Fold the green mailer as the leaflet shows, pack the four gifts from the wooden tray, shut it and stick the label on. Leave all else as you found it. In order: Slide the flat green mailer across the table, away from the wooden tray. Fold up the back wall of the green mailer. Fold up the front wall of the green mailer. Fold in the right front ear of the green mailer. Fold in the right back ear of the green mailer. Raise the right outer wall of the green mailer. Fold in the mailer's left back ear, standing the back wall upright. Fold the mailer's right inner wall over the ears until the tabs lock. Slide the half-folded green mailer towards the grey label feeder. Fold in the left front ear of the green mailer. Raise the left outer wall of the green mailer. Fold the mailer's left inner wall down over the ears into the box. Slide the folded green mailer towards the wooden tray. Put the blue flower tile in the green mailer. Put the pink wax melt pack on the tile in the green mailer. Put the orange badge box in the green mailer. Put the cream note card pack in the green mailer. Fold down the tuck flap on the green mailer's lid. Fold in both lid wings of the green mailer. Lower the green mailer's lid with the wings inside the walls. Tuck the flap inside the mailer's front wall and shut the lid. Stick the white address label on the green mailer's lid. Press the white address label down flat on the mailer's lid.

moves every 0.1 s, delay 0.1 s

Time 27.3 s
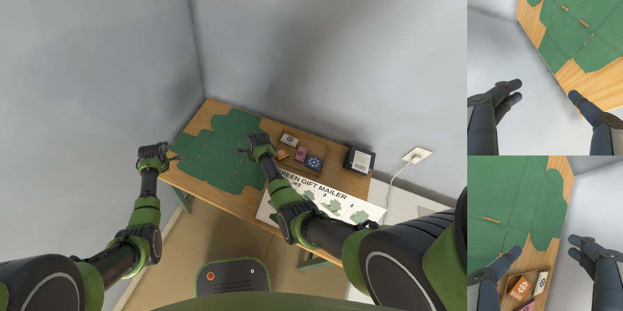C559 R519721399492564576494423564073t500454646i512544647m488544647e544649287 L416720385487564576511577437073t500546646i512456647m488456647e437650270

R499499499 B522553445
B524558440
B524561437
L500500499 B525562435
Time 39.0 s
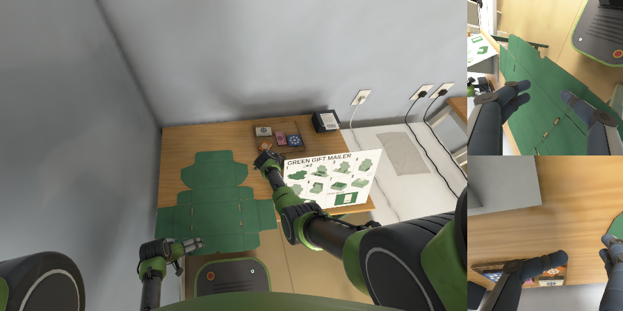C559 R548744382498593537400501491051t500522620i512589637m488589637e546649287 L460741284564571530436571470046t500532645i512469647m488469647e453646201

Rt500502498i500507496m500507496
Ri500507496m500507496
R500504499i500507495m500507495 L500505499
R500512499500500501500 L500513498
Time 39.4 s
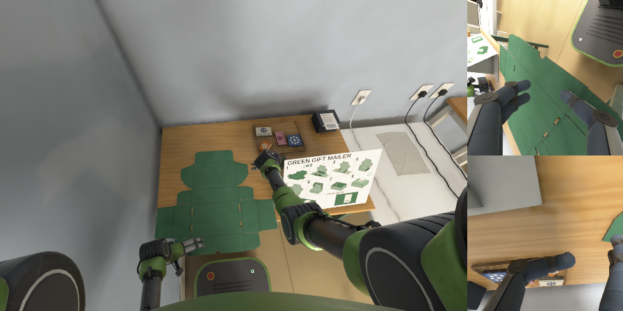C559 R548744382498593537400501491055t500527616i512599632m488599632e546649287 L460741284564571530436571470046t500532645i512469647m488469647e453646201

R500520499 L500519498
R500524499 L500521499
R500520499500501501500 L500519499
L500518499
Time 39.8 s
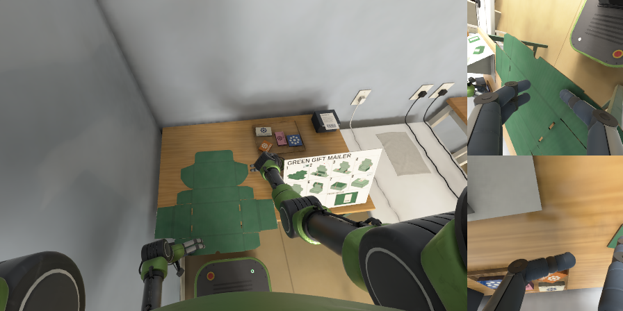C559 R548750382497593537400500491060t500527616i512604628m488604628e545647292 L460747284565570530436571470046t500532645i512469647m488469647e453647203

R495504498 L500515499
R485500497
R475497496500500501500 L500504498t500502501
R470496497500500504500
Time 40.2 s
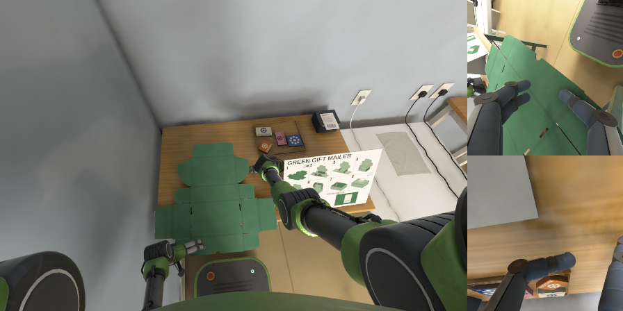C559 R547753382496593537400499492060t500527616i512604628m488604628e544645295 L460752284565570530436571470045t500531645i512469647m488469647e452648205

R472496497499500508500
R479496498499500513500 Lt500502500
R484496498499500517500 L500493499t500502500
R488495498499499519500 L501482499
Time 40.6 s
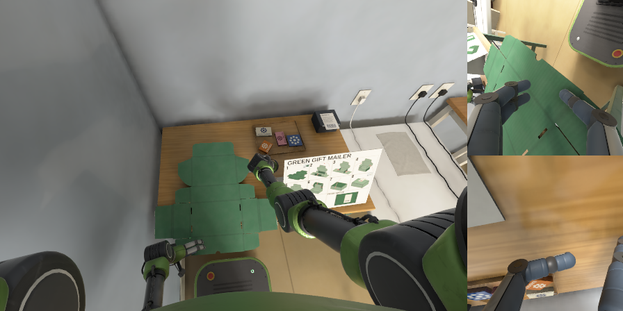C559 R537752381490592537401492492060t500527616i512604628m488604628e542646294 L460752284564571530436571470045t500532646i512469647m488469647e452648206

R491495499499499517500 L502473506501498500500
Rm500500499 L505471518501494499500t500499500
R498498499500500505500 L507475532502488497500
R499499499m500501499 L510482543503483496500
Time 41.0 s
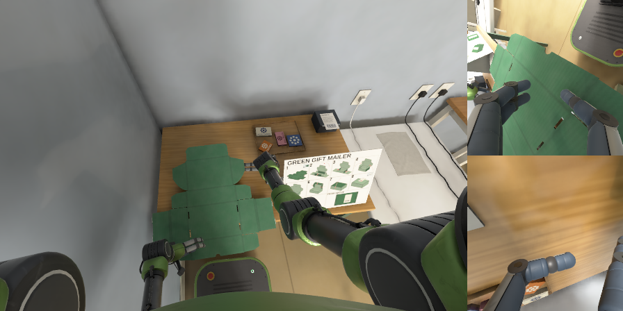C559 R533751381472589535404473492059t500527616i512604628m488603629e545648290 L460745286564570531437571469047t500533646i512469647m488469647e451647203

Ri500501499m500501499 L511488549503481495500
Ri500500499 L512490553504480495500
L512496549504480495500
L511505541504481495500
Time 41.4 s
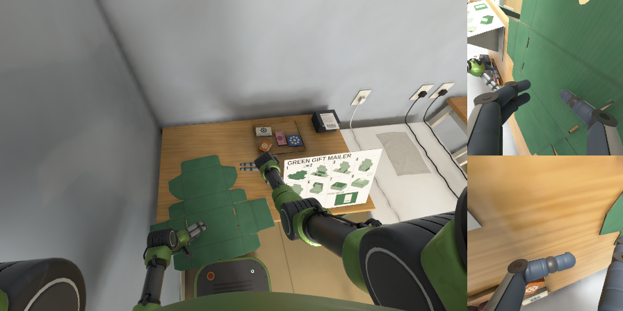C559 R533751381471589535404472492060t500527616i512603628m488603628e546648289 L464740302559566546448575459046t500532646i512469647m488469647e446649207

Ri500503497 L508513529503485496500
L505517515502490498500
L502516506
L501515501
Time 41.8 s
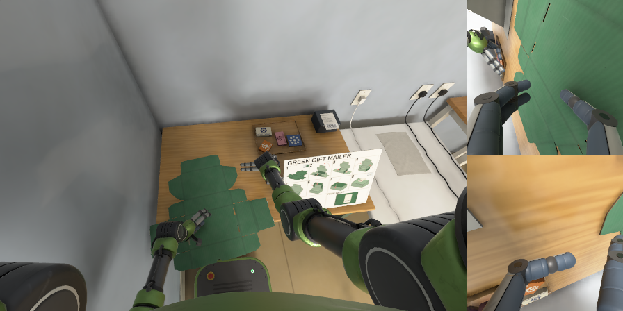C559 R533751381471589535404472492058t500527616i512601631m488603628e546648289 L466743314552562559460579453046t500532646i512469647m488469647e442652214

R496497497497498501500i500503497 L500511499
R488494494492494503500 Lt500502500
R482491492487490505500 Lt500506501
R479488489484488506500
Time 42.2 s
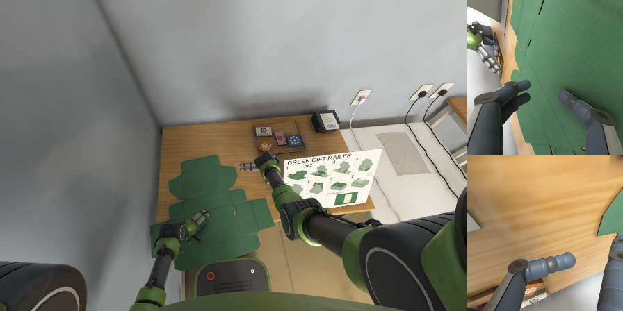C559 R532750380470589533405471492058t500527616i512601630m488603628e546648290 L466746315551562560460579453041t500527644i512469647m488469647e442652216

R480483486482487505500 Lt500510502
R483476480481488503500 Lt500511502
R487471472483489500500 Lt500513502
R491467464486492499500 Lt500514503
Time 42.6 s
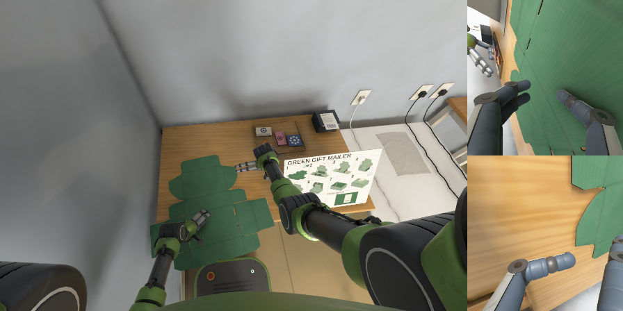C559 R524745375462592509408463484058t500527616i512601630m488603628e545646293 L466747314551562560460579453040t500526644i512469647m488469647e442652216

R494468456490497498500 Lt500515503
R497471451494501499500 L501503499t500516503
R499477447497505500500 Lt500516502
R501485444498507502500 Lt500517502
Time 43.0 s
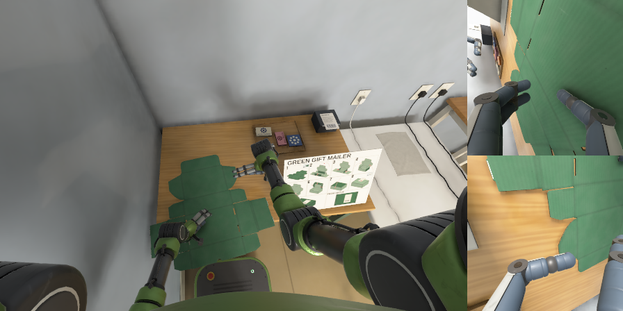C559 R522735362463593495409463484058t500527616i512601630m488603628e546651282 L466746315551562560460579453041t500527645i512469647m488469647e442652216

R502493443499507504500 Lt500518502
R503501443499505506500 Lt500519502
R502507446499503506500 Lt500520502
R502511450499502506500 Lt500521502
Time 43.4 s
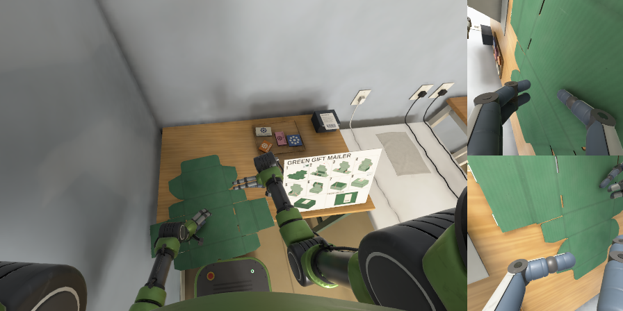C559 R522731346461592496409460490058t500527616i512601630m488603628e550655262 L466746315551562560460579453042t500528645i512469647m488469647e442652217

R501504471 Lt500521502
R500487502500500499500 Lt500522502
R500471530500500495500
R499463546500500493500 Lt500522501
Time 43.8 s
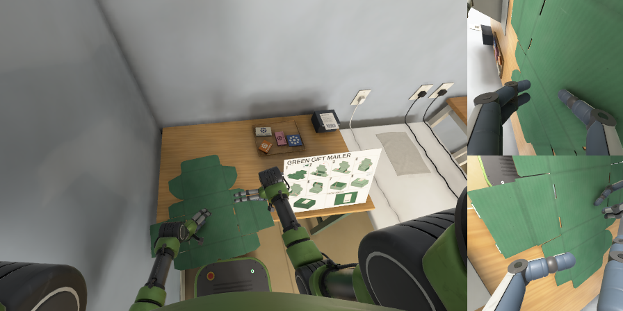C559 R523732332456590497411456493058t500527616i512601630m488603628e553656252 L466746316551562560460579453043t500529645i512469647m488469647e442653217

R499463552500500494500 Lt500523501
R500466554500500494500
R502470556500500495500 Lt500524501
R504475558500500495500
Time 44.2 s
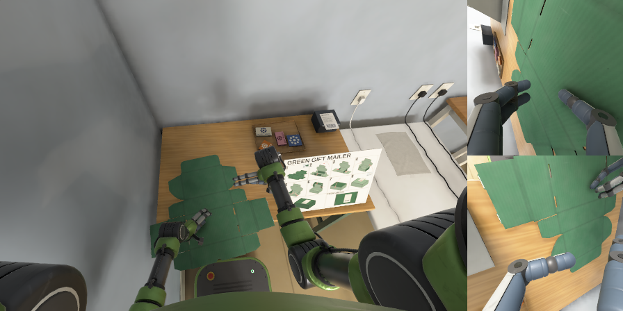C559 R523720348462593497408462492058t500527616i512601630m488603628e549655266 L466746315551562560460579453043t500530645i512469647m488469647e442652217

R508478560500502496500 Lt500525501
R513479559500504496500 Lt500525500
R515478547501508496500
R514476528501512496500 Lt500526500
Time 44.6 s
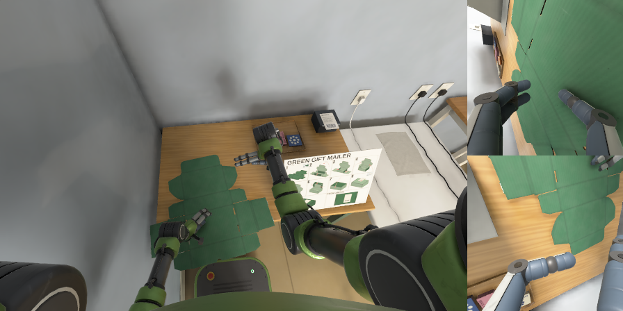C559 R525712368467594497406467494058t500527616i512601630m488603628e546650284 L466746315551562560460579453044t500530645i512469647m488469647e442652217

R509477500500515496500
R500478472500517497500 Lt500526501
R492486451500518499500
R485494441502518502500 Lt500527501
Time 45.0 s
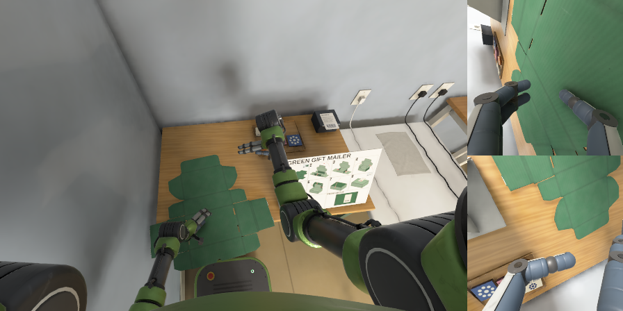C559 R529705371471596502405471509058t500527616i512601630m488603628e545649287 L466746315551562560460579453045t500531645i512469647m488469647e442652216

R482502438503519505500
R479507438505518506500
R483507450504515506500 Lt500527500
R489504469
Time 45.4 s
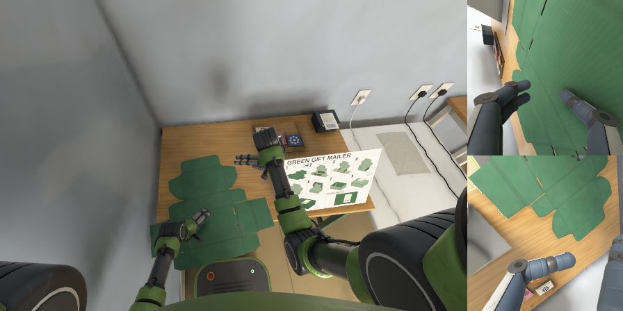C559 R523704352469594513410467528058t500527616i512601630m488603628e548655268 L466745316551562560460579453045t500531645i512469647m488469647e442653217

R495501487501504502500 Lt500527500
hold
Lt500527500
R499501501 Lt500528500
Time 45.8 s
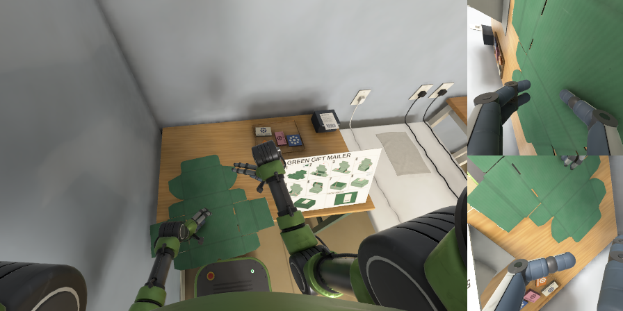C559 R521705344467593518414463534058t500527616i512601630m488603628e550656259 L466745316551561560460579453045t500531645i512469647m488469647e442653217

R499503503500500499500
R498518514503503494500
R497535526506506488500
R496549534509509483500
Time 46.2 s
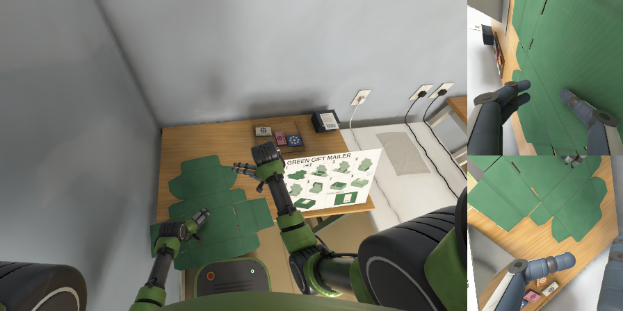C559 R521707346469593519413464535058t500527616i512601630m488603628e550656260 L466745316551562560460579453046t500532645i512469647m488469647e442653217

R496554536510509481500 Lt500528500
R496558532509508483500
R497560525507506485500
R498562516504504489500 Lt500529500
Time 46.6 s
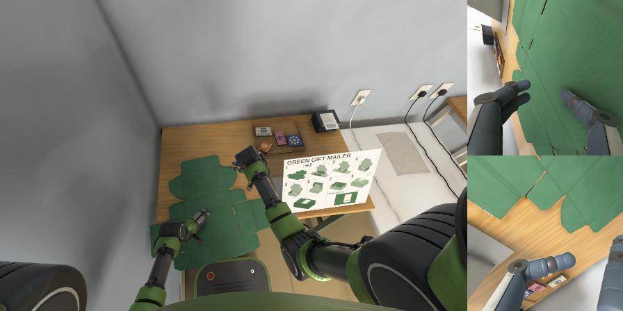C559 R520724357490595530411478541059t500527616i512601630m488603628e545654270 L466745316551562560460579453045t500532645i512469647m488469647e442652217

R499562509501502491500 L499507497
R499559503499501494500 L499506497
R500553500499500496500
R500541499499500498500 L499506497
